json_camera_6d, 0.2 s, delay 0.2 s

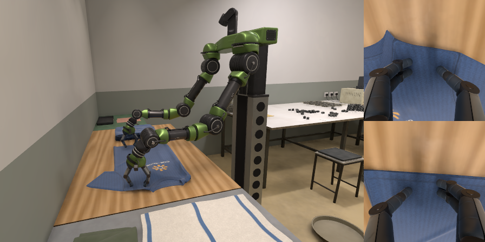R -384 178 1546, 4 97 22, 88 -13 45, 48, tips 0 -33 145, 12 32 146, -12 33 147. L -209 299 998, 4 97 23, -99 6 -9, 47, tips 0 33 145, 12 -32 147, -12 -32 146. Base. Camera 1308, -2 -97 -22
{"right": {"position": [-0.384, 0.178, 1.546], "rotation": [-0.465, -0.180, 0.867, 0.884, -0.135, 0.447], "gripper": 0.048, "thumb": [0.000, -0.033, 0.145], "index": [0.012, 0.032, 0.146], "middle": [-0.012, 0.033, 0.147]}, "left": {"position": [-0.209, 0.299, 0.998], "rotation": [0.101, 0.221, -0.970, -0.994, 0.059, -0.090], "gripper": 0.047, "thumb": [0.000, 0.033, 0.145], "index": [0.012, -0.032, 0.147], "middle": [-0.012, -0.032, 0.146]}, "base": [0.000, 0.000, 0.000]}

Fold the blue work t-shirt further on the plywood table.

{"right": {"position": [-0.383, 0.183, 1.547], "rotation": [-0.465, -0.180, 0.867, 0.884, -0.136, 0.447], "gripper": 0.044, "thumb": [0.000, -0.030, 0.146], "index": [0.012, 0.030, 0.147], "middle": [-0.012, 0.031, 0.147]}, "left": {"position": [-0.208, 0.303, 0.999], "rotation": [0.101, 0.222, -0.970, -0.994, 0.063, -0.089], "gripper": 0.045, "thumb": [0.000, 0.031, 0.145], "index": [0.012, -0.031, 0.146], "middle": [-0.012, -0.030, 0.146]}, "base": [0.000, 0.000, 0.000]}
